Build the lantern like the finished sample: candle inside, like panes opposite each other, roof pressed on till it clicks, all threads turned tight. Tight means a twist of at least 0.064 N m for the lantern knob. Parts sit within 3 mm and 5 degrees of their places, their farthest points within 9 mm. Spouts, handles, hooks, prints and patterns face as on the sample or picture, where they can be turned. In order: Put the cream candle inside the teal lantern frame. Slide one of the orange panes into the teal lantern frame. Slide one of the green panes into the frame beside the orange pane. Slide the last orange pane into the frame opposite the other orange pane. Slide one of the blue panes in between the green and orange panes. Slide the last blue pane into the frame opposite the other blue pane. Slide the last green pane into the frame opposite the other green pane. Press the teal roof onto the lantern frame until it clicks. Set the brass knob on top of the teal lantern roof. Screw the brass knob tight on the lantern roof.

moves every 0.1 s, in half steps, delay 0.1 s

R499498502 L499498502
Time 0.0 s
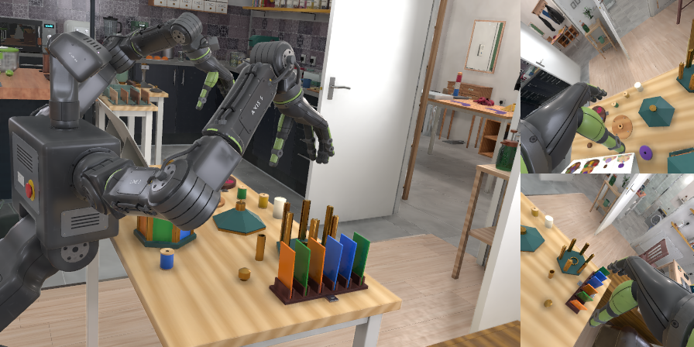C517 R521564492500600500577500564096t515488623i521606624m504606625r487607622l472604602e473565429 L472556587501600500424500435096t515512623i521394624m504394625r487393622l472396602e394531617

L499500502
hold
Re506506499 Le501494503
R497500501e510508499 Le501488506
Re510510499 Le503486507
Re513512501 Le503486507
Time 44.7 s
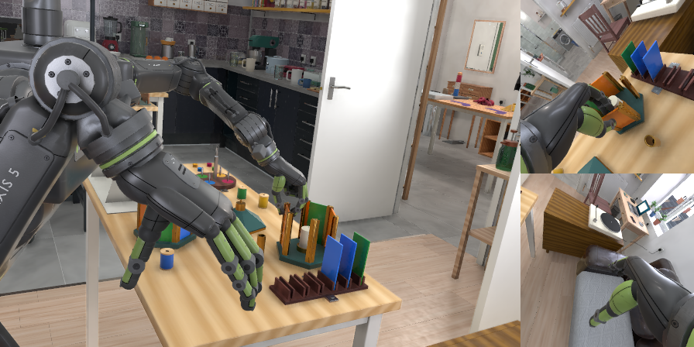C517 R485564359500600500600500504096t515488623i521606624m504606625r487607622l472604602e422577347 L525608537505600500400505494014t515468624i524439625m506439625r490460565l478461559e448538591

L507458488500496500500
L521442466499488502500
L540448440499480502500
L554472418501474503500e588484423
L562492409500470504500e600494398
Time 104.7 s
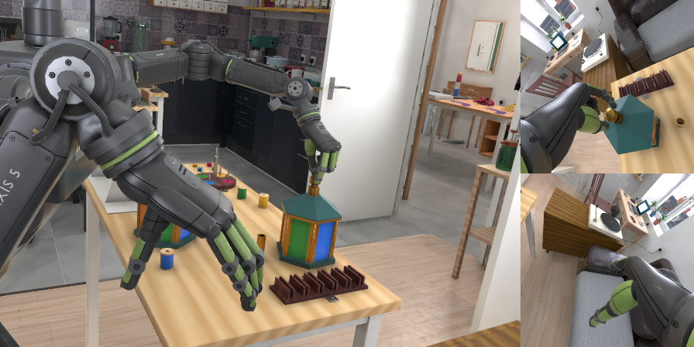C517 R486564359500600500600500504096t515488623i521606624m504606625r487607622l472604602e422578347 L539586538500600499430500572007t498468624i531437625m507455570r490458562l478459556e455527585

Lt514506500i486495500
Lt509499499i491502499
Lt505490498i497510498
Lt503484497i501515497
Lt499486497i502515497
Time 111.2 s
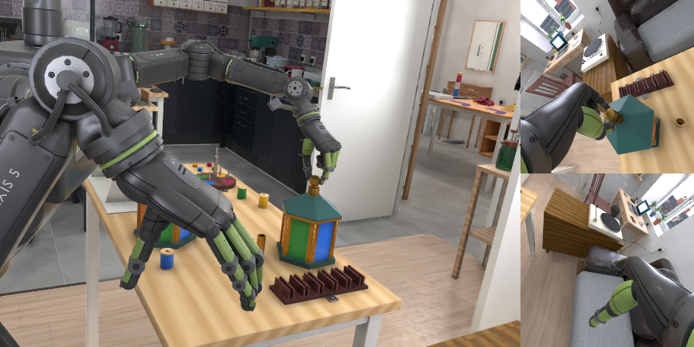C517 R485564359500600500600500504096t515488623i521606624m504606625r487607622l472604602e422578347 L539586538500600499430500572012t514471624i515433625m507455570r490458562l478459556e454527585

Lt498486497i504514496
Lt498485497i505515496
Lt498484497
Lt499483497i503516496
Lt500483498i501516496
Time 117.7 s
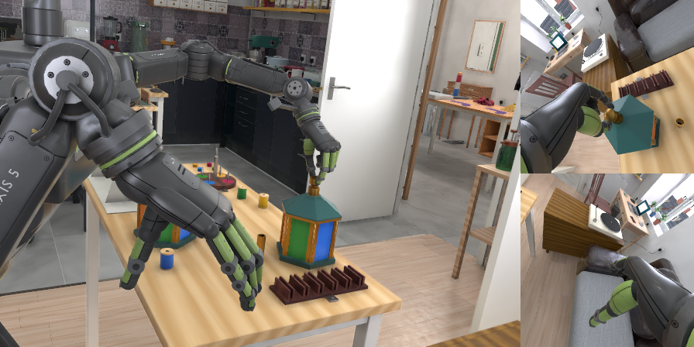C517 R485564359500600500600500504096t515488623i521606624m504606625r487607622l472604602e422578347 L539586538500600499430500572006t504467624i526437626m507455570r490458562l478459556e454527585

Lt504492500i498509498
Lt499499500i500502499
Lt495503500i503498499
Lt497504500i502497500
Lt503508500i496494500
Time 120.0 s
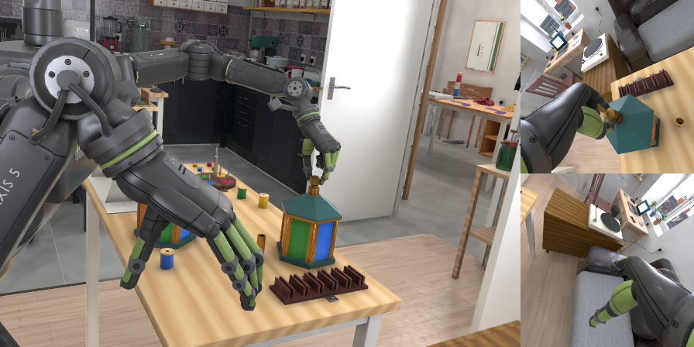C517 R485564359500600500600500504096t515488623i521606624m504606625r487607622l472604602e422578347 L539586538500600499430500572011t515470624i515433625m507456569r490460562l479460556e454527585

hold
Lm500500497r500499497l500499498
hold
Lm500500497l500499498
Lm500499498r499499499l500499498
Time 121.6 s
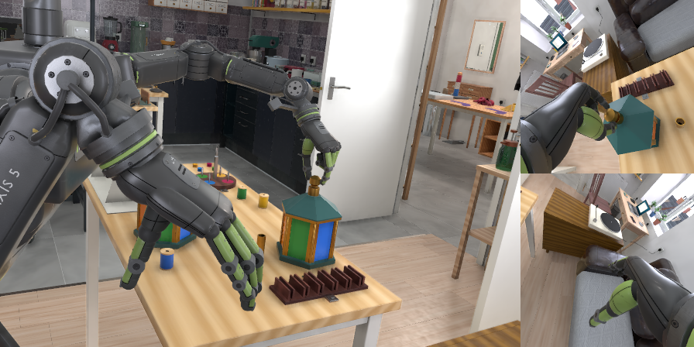C517 R485564359500600500600500504096t515488623i521606624m504606625r487607622l472604602e422578347 L539586538500600499430500572018t514475624i515429625m507455566r490459559l478459553e454527585

Lt502499500i499501500l500500501
Lt501495500i500505500m500500502l500500501
Lt500489498i501511498r500500501l500500501
Lt500484497i502515497
Lt497486497i502514497m500500501r500500501
hold
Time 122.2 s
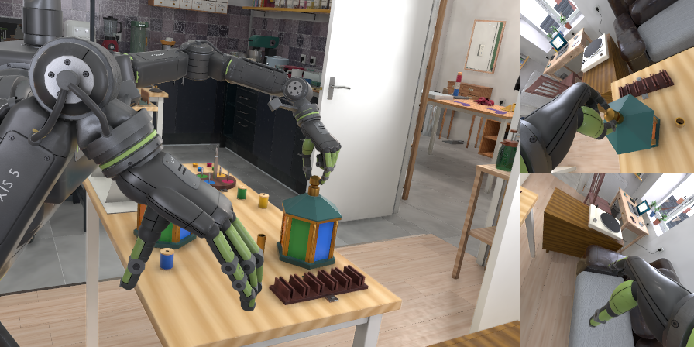C517 R485564359500600500600500504096t515488623i521606624m504606625r487607622l472604602e422578347 L539586538500600499430500572012t516471624i515433624m507455568r490459561l478459555e454527585

Lt496486497i503513497l500500501
Lt497485496i505514496
Lt496484496i505514496r500500501
Lt497483496i505515496m500500501
Lt498482497i504515496l501500500
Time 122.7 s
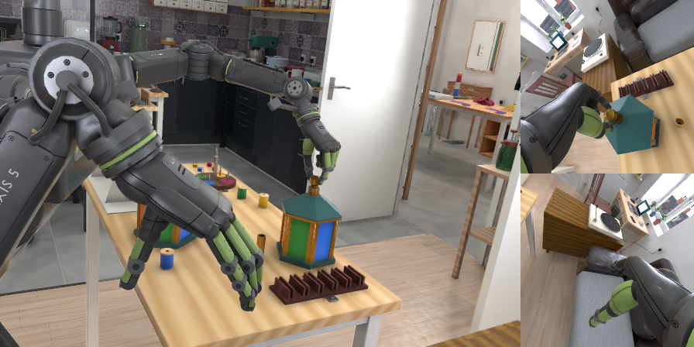C517 R485564359500600500600500504096t515488623i521606624m504606625r487607622l472604602e422578347 L539586538500600499430500572010t510470624i519434625m507455569r490459562l478459556e454527585

Lt499482497i502516496
Lt501482498i500515496
Lt496497500i503503500
Lt495500500i504500500
Lt496502500i505498500
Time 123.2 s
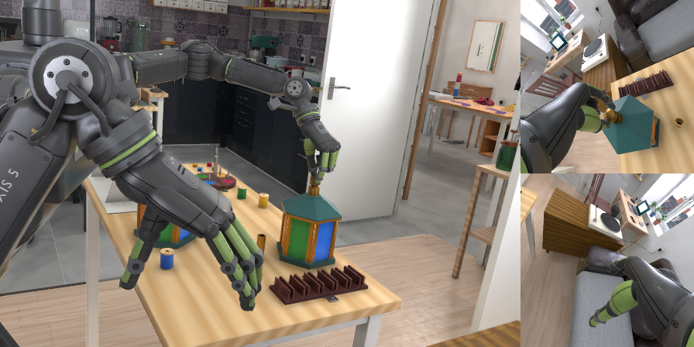C517 R485564359500600500600500504096t515488623i521606624m504606625r487607622l472604602e422578347 L539586538500600500430500572002t501465625i528439625m507455570r490459563l479459556e454527585

Lt500504500i501495500
Lt507507500i493492500
Lt515509500i486492500
Lt517507500i484494500
Lt512501499i490500499
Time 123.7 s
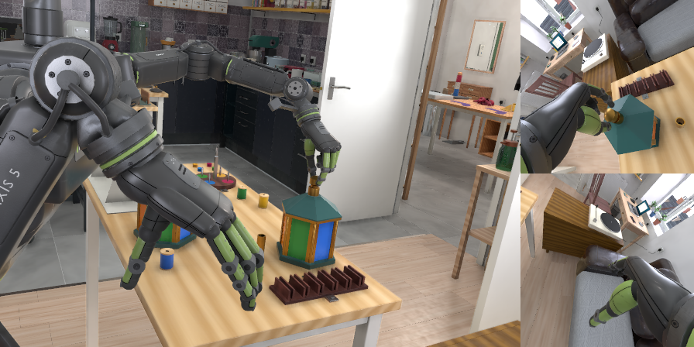C517 R485564359500600500600500504096t515488623i521606624m504606625r487607622l472604602e422578347 L539586538500600499430500572013t504471625i525431625m507455570r490459563l479459556e454527585

Lt506493498i496507499
Lt502486497i501514498
Lt501485497i502515497
Lt497487497
Lt496486496i502513496
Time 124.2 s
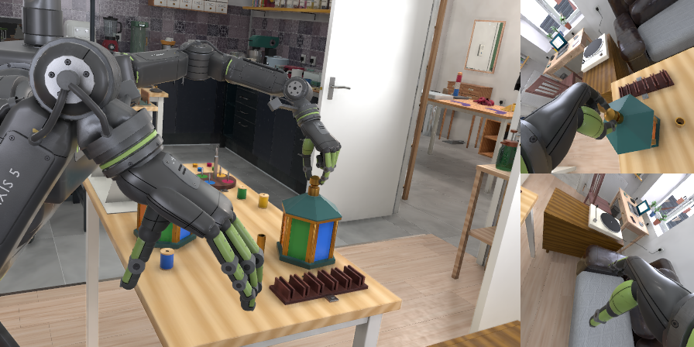C517 R485564359500600500600500504096t515488623i521606624m504606625r487607622l472604602e422578347 L539586538500600499430500572011t516471624i515433625m507455570r490459563l479459556e454527585

Lt496486496i504513496
Lt496485496i505514496
Lt496484497i505514496
Lt498483497i504515496
Lt499482497i502515496
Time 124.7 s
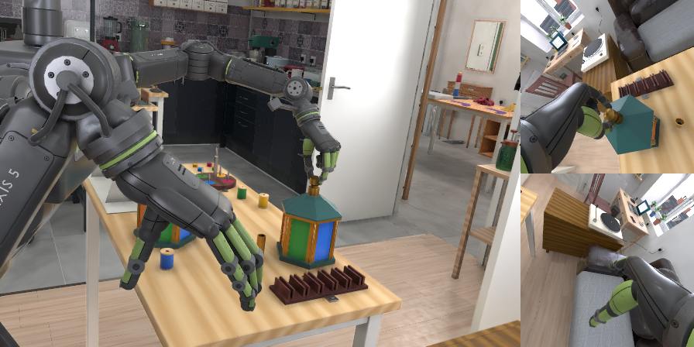C517 R485564359500600500600500504096t515488623i521606624m504606625r487607622l472604602e422578347 L539586538500600499430500572010t508470624i521434625m507455570r490459563l479459556e454527585

Lt501482498i501516496
hold
Lt496499500i504501500
Lt495503500i504498500
Lt497506500i503496500
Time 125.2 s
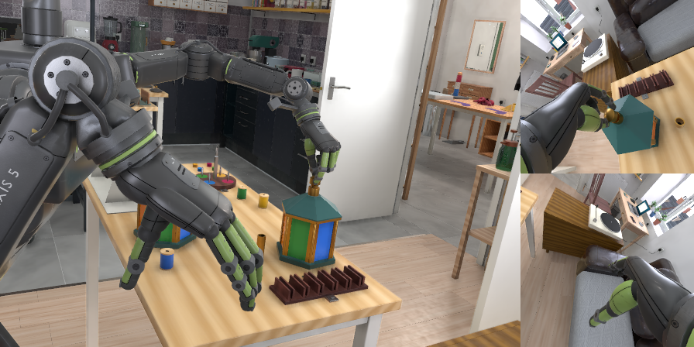C517 R485564359500600500600500504096t515488623i521606624m504606625r487607622l472604602e422578347 L539586538500600500430500572000t500462624i529439625m507455570r490459563l479459556e454527585

Lt503508500i496493500
Lt512509500i489491500
Lt517508500i484493500
Lt514504500i487497500
Lt508496499i493504499
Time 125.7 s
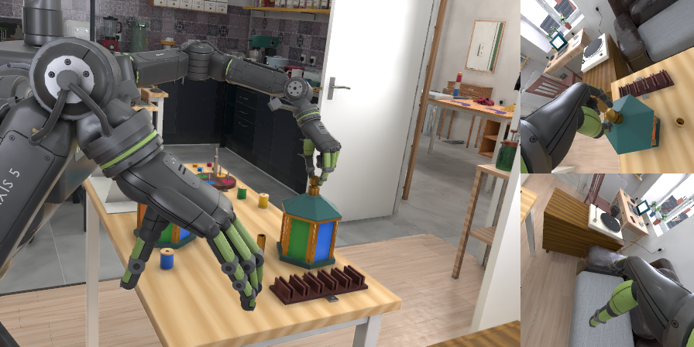C517 R485564359500600500600500504096t515488623i521606624m504606625r487607622l472604602e422578347 L539586538500600499430500572015t508473625i522429625m507455570r490459563l479459556e454527585

Lt503488498i499512498
Lt502484497i502516497
Lt498486497
hold
Lt496486496i503513496
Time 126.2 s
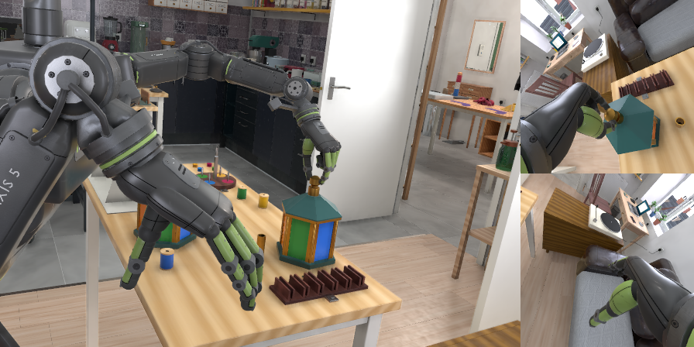C517 R485564359500600500600500504096t515488623i521606624m504606625r487607622l472604602e422578347 L539586538500600499430500572011t515471625i515433625m507455570r490459563l479459556e454527585

Lt497485496i505514496
Lt496484496i505514496
Lt497483497i505515496
Lt498482497i503515496
Lt500482497i502516496
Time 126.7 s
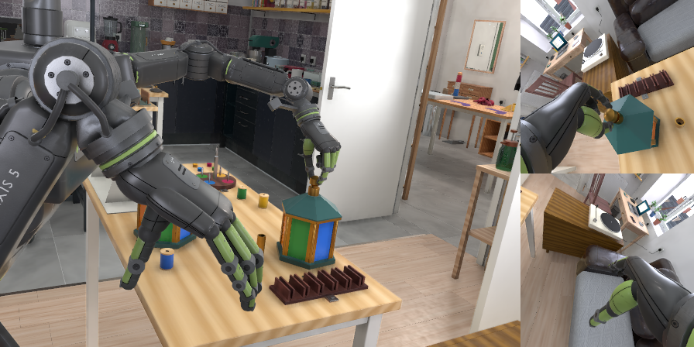C517 R485564359500600500600500504096t515488623i521606624m504606625r487607622l472604602e422578347 L539586538500600499430500572009t507469624i522435625m507455570r490459563l479459556e454527585

Lt503483498
Lt497498500i504502500
Lt496501500i505499500
Lt496502500i504497500
Lt501505500i499495500
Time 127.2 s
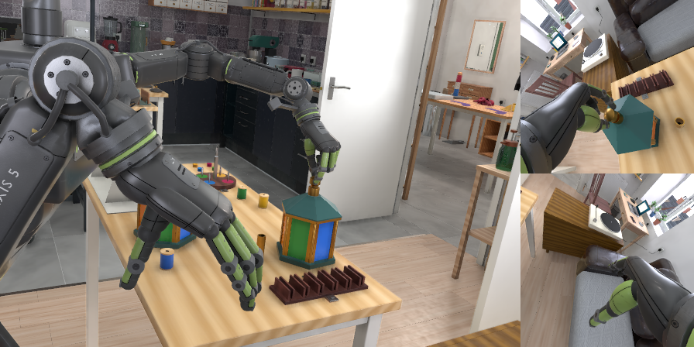C517 R485564359500600500600500504096t515488623i521606624m504606625r487607622l472604602e422578347 L539586538500600500430500572003t499465624i530438625m507455570r490459563l479459556e454527585

Lt508508500i491492500
Lt516509500i485492500
Lt516507500i485494500
Lt511500499i491501499
Lt505491498i497509498
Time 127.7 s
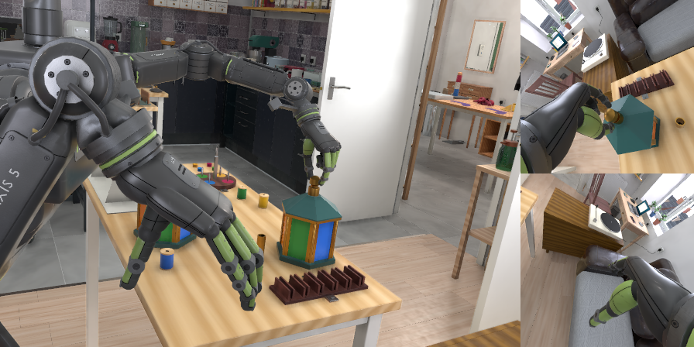C517 R485564359500600500600500504096t515488623i521606624m504606625r487607622l472604602e422578347 L539586538500600499430500572017t511474625i518428625m507455570r490459563l479459556e454527585

Lt502485497i501515498
Lt498486497i502514497
Lt497487497i502513497
Lt497486497i503513497
Lt497485496i504513496
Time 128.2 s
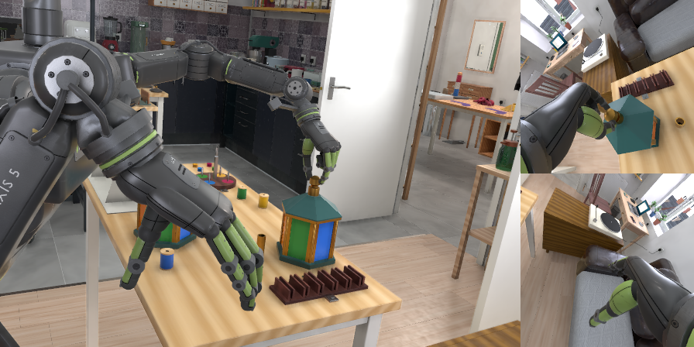C517 R485564359500600500600500504096t515488623i521606624m504606625r487607622l472604602e422578347 L539586538500600499430500572011t514471624i515433625m507455570r490459563l479459556e454527585

Lt497484496i505514496
Lt497483497i505515496
Lt498482497i504515496
Lt499482497i502515496
Lt501482497i500515496
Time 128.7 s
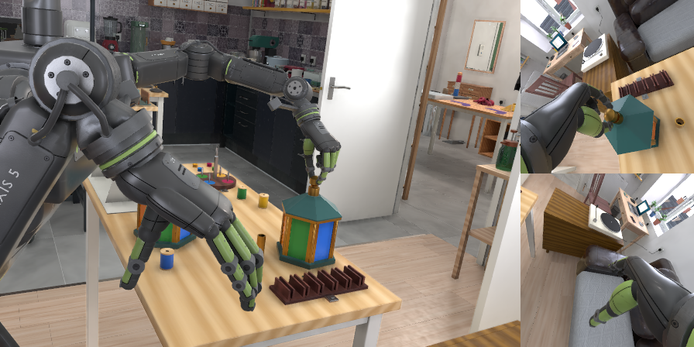C517 R485564359500600500600500504096t515488623i521606624m504606625r487607622l472604602e422578347 L539586538500600499430500572008t506468625i524435625m507455570r490459563l479459556e454527585

Lt496496500i503503500
Lt496499500i505500500
Lt496501500i505498500
Lt499504500i502496500
Lt505508500i494493500
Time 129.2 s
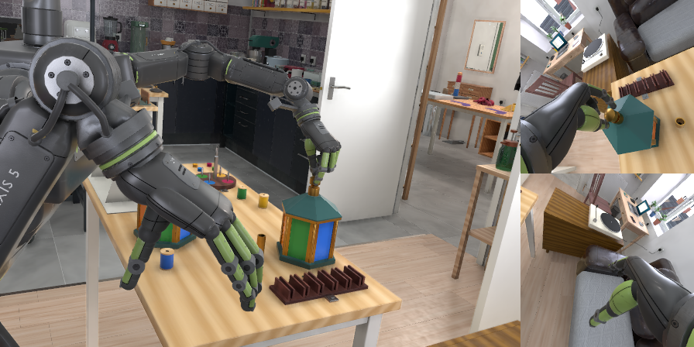C517 R485564359500600500600500504096t515488623i521606624m504606625r487607622l472604602e422578347 L539586538500600500430500572003t498465624i531437625m507455570r490459563l479459556e455527585

Lt513509500i487492500
Lt517508500i484494500
Lt513503499i488499499
Lt507495499i495506499
Lt502487497i500513498
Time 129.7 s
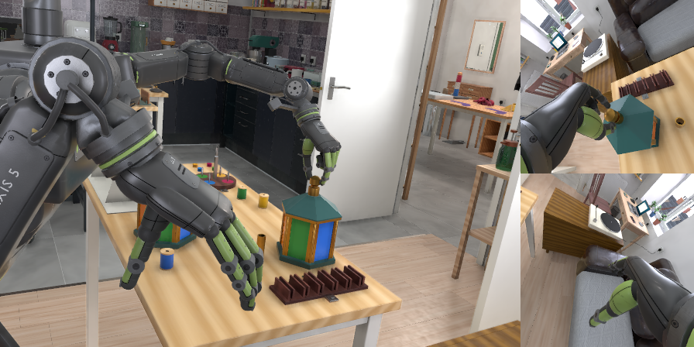C517 R485564359500600500600500504096t515488623i521606624m504606625r487607622l472604602e422578347 L539586538500600499430500572017t514474625i516429625m507455570r490459563l479459556e454527585

Lt501484497i502515498
Lt498486497i502513497
Lt497487497
Lt496486496i503513496
Lt496485496i505514496
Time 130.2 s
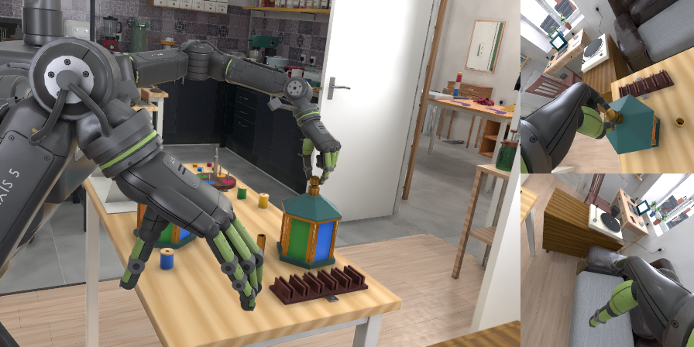C517 R485564359500600500600500504096t515488623i521606624m504606625r487607622l472604602e422578347 L539586538500600499430500572011t514471624i515433625m507455570r490459563l479459556e454527585

Lt497484497i506514496
Lt497483497i505515496
Lt499482497i503515496
Lt501482497i501516496
hold
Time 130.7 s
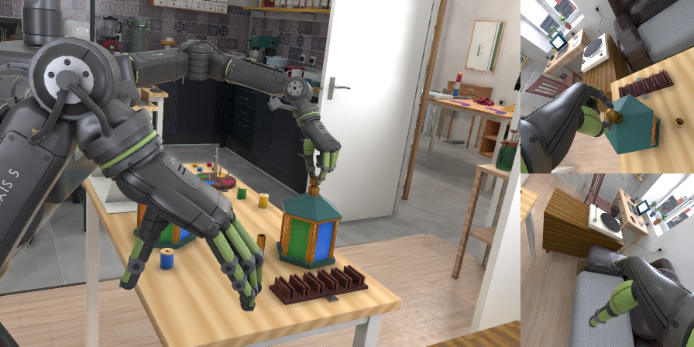C517 R485564359500600500600500504096t515488623i521606624m504606625r487607622l472604602e422578347 L539586538500600499430500572007t504467624i525436625m507455570r490459563l479459556e454527585

Lt496498500i503502500
Lt494502500i504498500
Lt496503500i503497500
Lt502507500i498494500
Lt511509500i491492500
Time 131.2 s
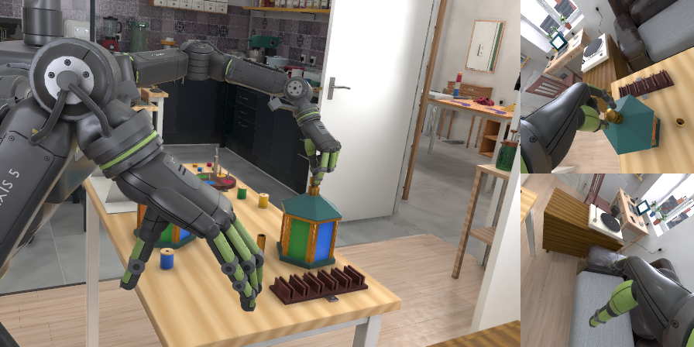C517 R485564359500600500600500504096t515488623i521606624m504606625r487607622l472604602e422578347 L539586538500600500430500572004t497466624i532437625m507455570r490459563l479459556e455527585

Lt516509500i484492500
Lt515505500i486496500
Lt510498499i492503499
Lt504489498i498511498
Lt502484497i502515497
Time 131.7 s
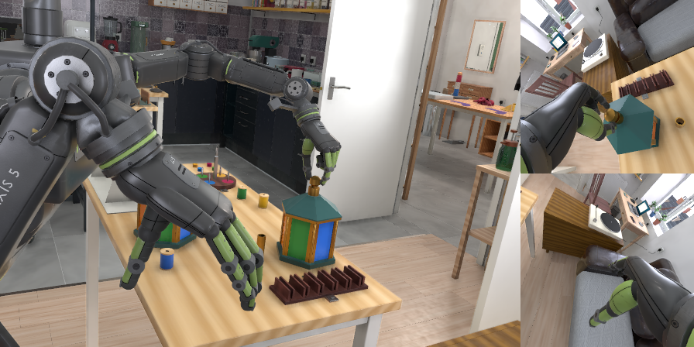C517 R485564359500600500600500504096t515488623i521606624m504606625r487607622l472604602e422578347 L539586538500600499430500572017t515474624i515429625m507455570r490459563l479459556e454527585

Lt498486497i502514497
Lt497487497
Lt496486496i503513496
Lt496485496i504514496
Lt496484496i505514496
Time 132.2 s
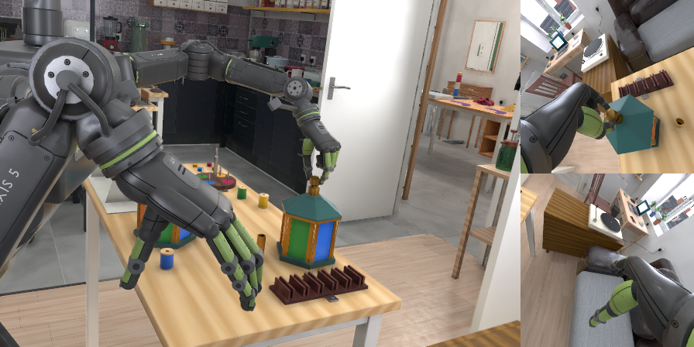C517 R485564359500600500600500504096t515488623i521606624m504606625r487607622l472604602e422578347 L539586538500600499430500572011t513471624i516433625m507455570r490459563l479459556e454527585

Lt497483497i505515496
Lt498482497i504515496
Lt500482497i503516496
Lt502483498i500515496
Lt497497500i503503500
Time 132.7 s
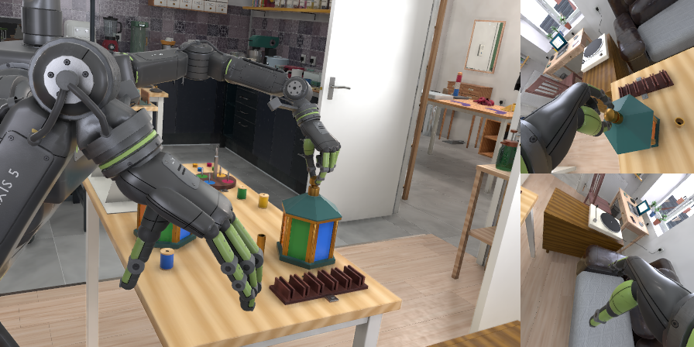C517 R485564359500600500600500504096t515488623i521606624m504606625r487607622l472604602e422578347 L539586538500600500430500572005t503466624i526437625m507455570r490459563l479459556e454527585

Lt496501500i504499500
Lt496502500i504498500
Lt499504500i500495500
Lt507508500i493492500
Lt515509500i486491500
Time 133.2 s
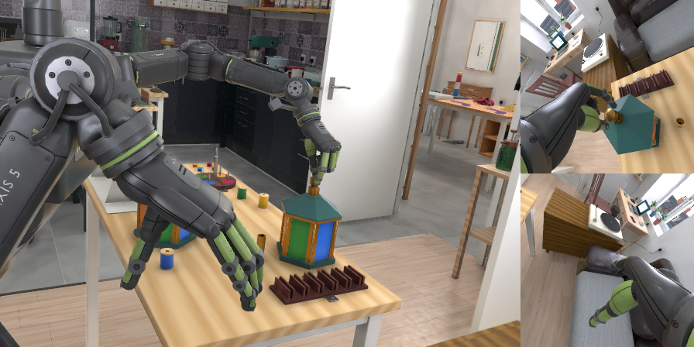C517 R486564359500600500600500504096t515488623i521606624m504606625r487607622l472604602e422578347 L539586538500600500430500572005t497466624i532437625m507455570r490459563l479459556e455527585

Lt517507500i484494500
Lt512501499i489500499
Lt506493498i496508499
Lt502486497i501514498
Lt501485497i502515497
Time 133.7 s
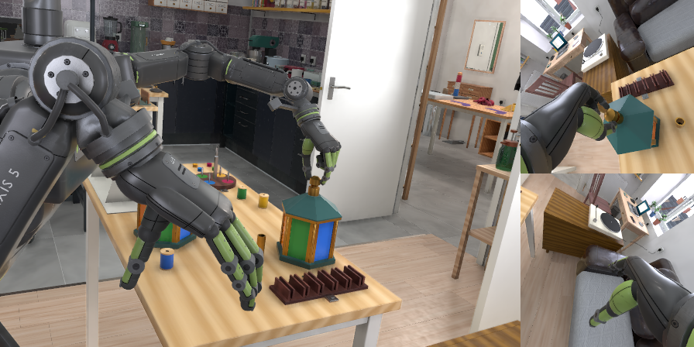C517 R485564359500600500600500504096t515488623i521606624m504606625r487607622l472604602e422578347 L539586538500600499430500572015t516473624i515431624m507455570r490459563l479459556e454527585

Lt497486497
Li503513497
Lt496486496i504514496
Lt496485496i505514496
Lt496484497i505515496
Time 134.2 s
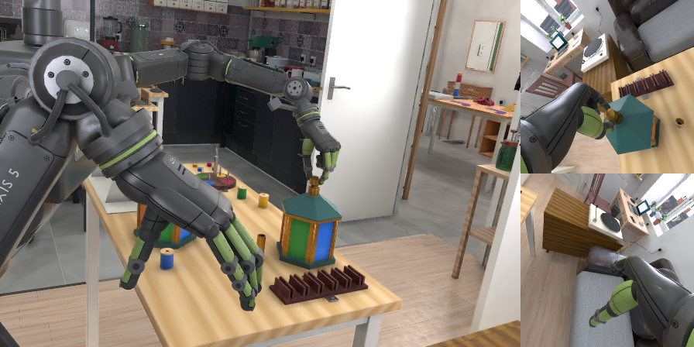C517 R485564359500600500600500504096t515488623i521606624m504606625r487607622l472604602e422578347 L539586538500600499430500572011t513471624i517433625m507455570r490459563l479459556e454527585

Lt496482497i504515496
Lt497482497i503516496
Lt498481497i501516496
L498500499500502500500i500516496
Lt492497499i504502500
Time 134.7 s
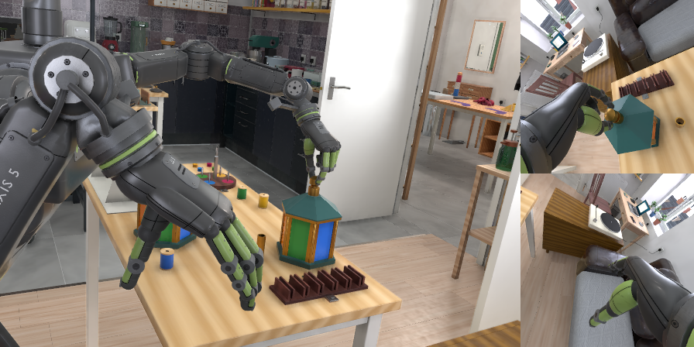C517 R485564359500600500600500504096t515488623i521606624m504606625r487607622l472604602e422578347 L539586538500600499430500572007t506468625i527436625m507455570r490459563l479459556e454527585

Lt491499499i505499500
Lt493500499i503497500
Lt503505499i497493499
Lt512508500i489491500
L496496502t517508500i484492500
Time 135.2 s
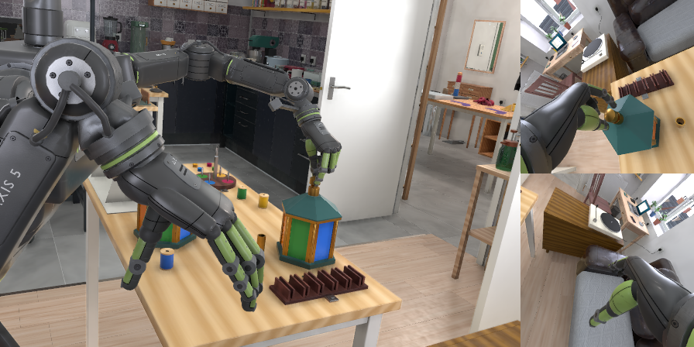C517 R486564359500600500600500504096t515488623i521606624m504606625r487607622l472604602e422578347 L539586538500600500431500572007t498467625i531435625m507455570r490459563l479459556e455527585

Lt514504499i487497500
Lt508496499i493505499
Lt503488497i499512498
Lt501485497i501516497
Lt498486497i502514497
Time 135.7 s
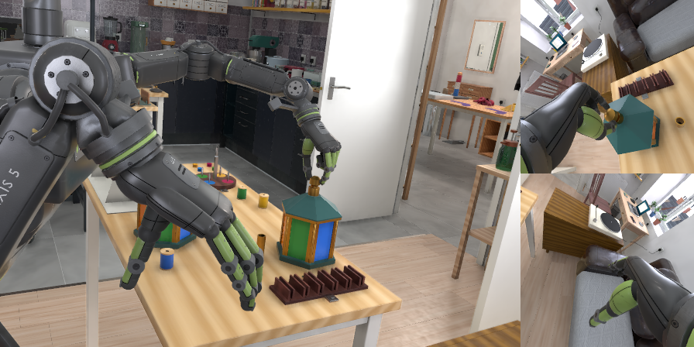C517 R485564359500600500600500504096t515488623i521606624m504606625r487607622l472604602e422578347 L539586538500600500431500572013t516472624i515432624m507455570r490459563l479459556e455527585

Lt497487497
Lt497486496i504513496
Lt496485496i505514496
Lt496484496i506514496
Lt494483497i505515496
Lt494482497i504516496
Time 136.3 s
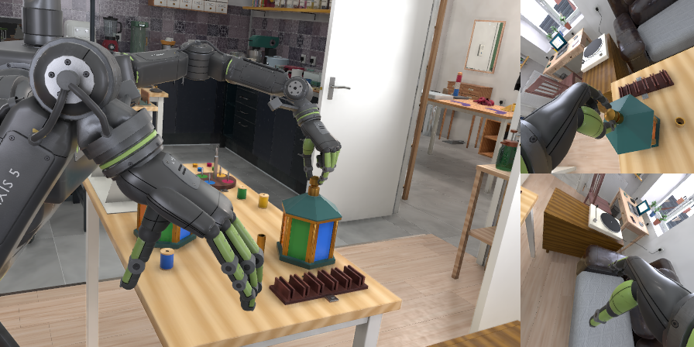C517 R485564359500600500600500504096t515488623i521606624m504606625r487607622l472604602e422578347 L539586538500600500431500572011t514470625i521434625m507455570r490459563l479459556e455527585

Lt494481497i502516496
Lt495481497i500515496
Lt498487498i500510498
Lt495495499i502500500
Lt491503499i506491502
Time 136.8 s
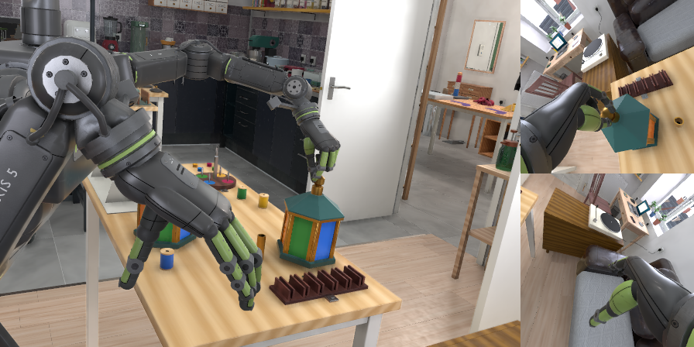C517 R485564359500600500600500504096t515488623i521606624m504606625r487607622l472604602e422578347 L539585538500600500431500572000t506463625i526446623m507455570r490459563l479459556e454527585

Lt491504499i506490502
Lt498506499i501489501
Lt508508500i492491500
Lt515508500i486492500
Lt501500500i499500500
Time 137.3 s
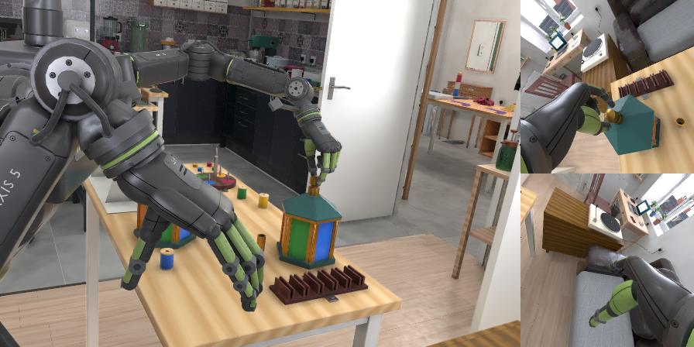C517 R486564359500600500600500504096t515488623i521606624m504606625r487607622l472604602e422578347 L539586538500600500431500572012t503470625i527431625m507455570r490459563l479459556e455527585

Lt500500501i499501500m500500501
Lt506504500i495500501m499501504r500501503l500500502
hold
Lt508504499i493500501r500501503
Lt503507499i497496499l500501501
